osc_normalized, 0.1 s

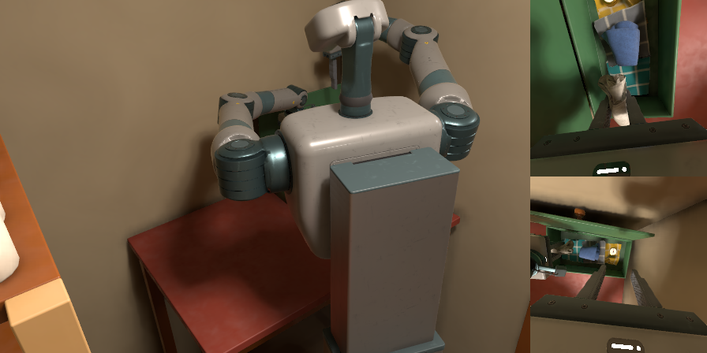R 811 -283 386, 10 -8 -99, 28 -95 10, 59. L 757 -52 141, 14 8 -99, -95 -28 -16, 28. Base. Camera -761 368 980, 85 -18 -50, -25 -97 -7

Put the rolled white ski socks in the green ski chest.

[0.000, 0.000, 0.000, 0.000, 0.000, 0.000, 0.08, 0.006, 0.002, -0.061, 0.006, -0.002, 0.001, 0.57, 0.000, 0.000, 0.000]
